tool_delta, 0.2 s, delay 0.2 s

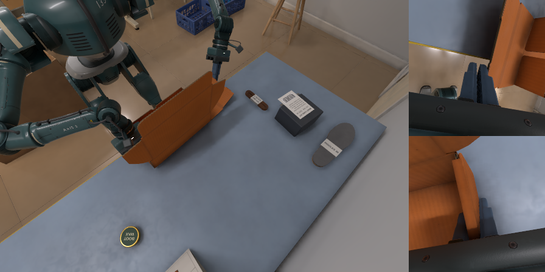R -218 677 285, 32 89 -31, -72 2 -70, 9. L 39 660 650, -16 79 -59, -59 -55 -59, 3. Base. Camera 1476, -1 88 48, 100 1 0

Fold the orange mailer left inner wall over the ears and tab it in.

R500500503501502500491 L519542475527503509524 B500500500
